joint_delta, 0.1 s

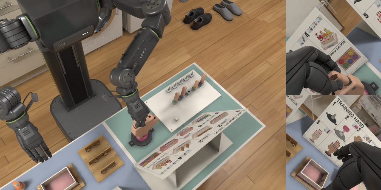R joints 127 81 -117 121 -105 67 -137, 480 -340 1044, 0 0 -100, 100 0 0, 81, tips 13 -10 103, 18 89 104, 3 90 105, -11 90 102, -24 88 86. L joints 107 12 -109 86 71 -67 79, 591 -18 999, -1 4 -100, -100 3 1, 12, tips 12 -25 104, 20 -50 105, 5 -49 106, -9 -36 47, -18 -35 43. Torso joints 700. Base. Camera 921 -295 1880, -39 36 -85, 62 78 4

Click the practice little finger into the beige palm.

R502502501503500502500500 L515500492504512504502488t503480494i498508497m499511495r500500500l500500500 B500500500
